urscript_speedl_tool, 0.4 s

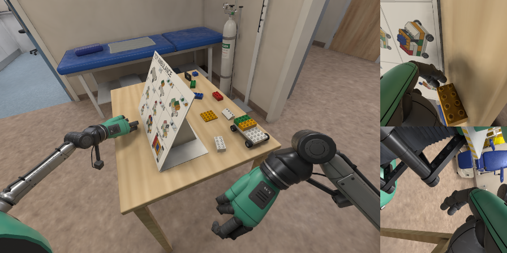R 64 402 144, -38 88 29, -60 0 -80, 76, tips 15 1 124, 24 92 125, 6 92 125, -10 40 66, -21 39 60. L -324 465 519, -29 55 78, -94 0 -35, 79, tips 15 0 125, 24 -94 126, 6 -94 126, -10 -40 66, -22 -39 59. Base. Head 20 32. Camera 490, -5 68 74, 100 7 0

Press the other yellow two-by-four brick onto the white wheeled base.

speedl(in_tool([0.000, 0.000, 0.000, 0.00, 0.00, 0.00]), a=5) # right
rq_move(53) # right
set_thumb([0.000, 0.000, 0.000]) # right
set_index([0.000, 0.000, 0.000]) # right
set_middle([0.000, 0.000, 0.000]) # right
set_ring([0.000, 0.000, 0.000]) # right
set_little([0.000, 0.000, 0.000]) # right
speedl(in_tool([0.005, 0.000, 0.004, 0.00, 0.00, 0.00]), a=5) # left
rq_move(80) # left
set_thumb([0.000, -0.013, 0.000]) # left
set_index([0.001, 0.013, 0.000]) # left
set_middle([0.000, 0.016, 0.000]) # left
set_ring([0.000, 0.000, 0.000]) # left
set_little([0.000, 0.000, 0.000]) # left
set_base([0.000, 0.000, 0.000])
set_head([0.00, 0.00])
